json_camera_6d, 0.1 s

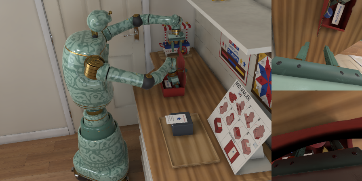R 291 -13 1965, 31 79 53, 5 55 -84, 62. L 297 -294 2049, 9 91 41, -99 10 -1, 45. Base. Camera 1072, -8 -84 -53
{"right": {"position": [0.291, -0.013, 1.965], "rotation": [0.948, -0.288, -0.134, 0.048, 0.547, -0.836], "gripper": 0.062}, "left": {"position": [0.297, -0.294, 2.049], "rotation": [0.055, 0.403, -0.914, -0.994, 0.104, -0.014], "gripper": 0.045}, "base": [0.000, 0.000, 0.000]}

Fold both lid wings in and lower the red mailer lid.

{"right": {"position": [0.289, -0.031, 1.954], "rotation": [0.948, -0.288, -0.136, 0.047, 0.547, -0.836], "gripper": 0.062}, "left": {"position": [0.297, -0.294, 2.049], "rotation": [0.055, 0.403, -0.913, -0.994, 0.104, -0.014], "gripper": 0.045}, "base": [0.000, 0.000, 0.000]}
